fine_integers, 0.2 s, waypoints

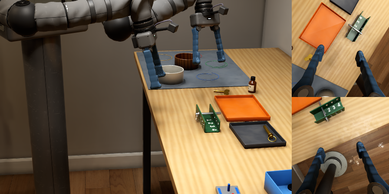R 542 170 164, 15 20 -97, 74 -68 -3, 92. L 496 422 175, 34 -9 -94, -9 -99 7, 92. Camera 1744 -669 667, -78 51 -36, 55 83 0
54165,17037,16354,-27490,-11995,-3282,9210,49585,42216,17471,30105,-1126,5290,9227

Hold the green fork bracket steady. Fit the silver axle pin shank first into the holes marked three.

54880,19342,14540,-26902,-12601,-3810,8510,51001,41290,15443,29659,-2443,6143,8527
